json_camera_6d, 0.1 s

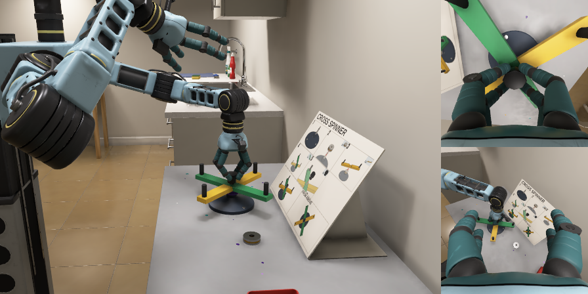R -49 -208 857, 61 30 73, 78 -6 -62, 112, tips 19 -66 131, 19 66 131, -19 66 131, -19 -66 131. L 34 82 1135, -1 96 29, -96 7 -27, 12, tips 19 14 129, 19 -14 129, -19 -16 130, -19 17 130. Base. Camera 502, 1 -96 -29
{"right": {"position": [-0.049, -0.208, 0.857], "rotation": [0.141, -0.951, 0.276, 0.782, -0.064, -0.620], "gripper": 0.112, "thumb": [0.019, -0.066, 0.131], "index": [0.019, 0.066, 0.131], "middle": [-0.019, 0.066, 0.131], "ring": [-0.019, -0.066, 0.131]}, "left": {"position": [0.034, 0.082, 1.135], "rotation": [0.280, 0.280, -0.918, -0.960, 0.072, -0.271], "gripper": 0.012, "thumb": [0.019, 0.014, 0.129], "index": [0.019, -0.014, 0.129], "middle": [-0.019, -0.016, 0.130], "ring": [-0.019, 0.017, 0.130]}, "base": [0.000, 0.000, 0.000]}

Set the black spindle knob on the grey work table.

{"right": {"position": [-0.049, -0.208, 0.858], "rotation": [0.140, -0.950, 0.277, 0.782, -0.065, -0.620], "gripper": 0.112, "thumb": [0.019, -0.066, 0.131], "index": [0.019, 0.066, 0.131], "middle": [-0.019, 0.066, 0.131], "ring": [-0.019, -0.066, 0.131]}, "left": {"position": [0.034, 0.078, 1.136], "rotation": [0.752, 0.204, -0.627, -0.659, 0.215, -0.721], "gripper": 0.000, "thumb": [0.018, -0.005, 0.120], "index": [0.019, 0.017, 0.110], "middle": [-0.019, 0.018, 0.109], "ring": [-0.019, -0.018, 0.109]}, "base": [0.000, 0.000, 0.000]}
